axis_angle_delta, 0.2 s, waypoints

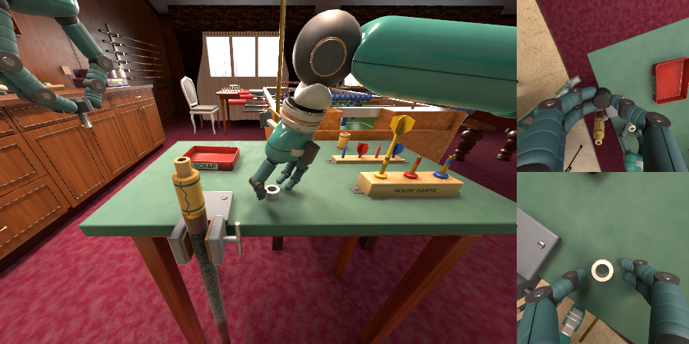R 481 -84 27, 26 15 -95, 52 -86 0, 48, tips 0 -32 145, 12 31 146, -12 37 146. L 473 193 201, 1 -1 -100, 88 -48 1, 18, tips 0 18 144, 12 -17 145, -12 -16 145. Base. Head -8 30. Camera 196 -13 230, 86 -12 -49, -14 -99 0

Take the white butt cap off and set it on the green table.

right position: -0.4 0.5 3.2; rotation: 0.84 -0.52 0.18 0.2; gripper: 4.8; thumb: 0.0 -0.1 0.0; index: 0.0 0.0 0.0; middle: 0.0 -0.4 0.0
left position: 0.0 0.0 0.1; rotation: 0.52 -0.68 -0.52 0.5; gripper: 0.3; thumb: 0.0 -3.0 -1.7; index: 0.0 2.5 -1.2; middle: 0.0 2.0 -0.8
base: 0.0 0.0 0.0
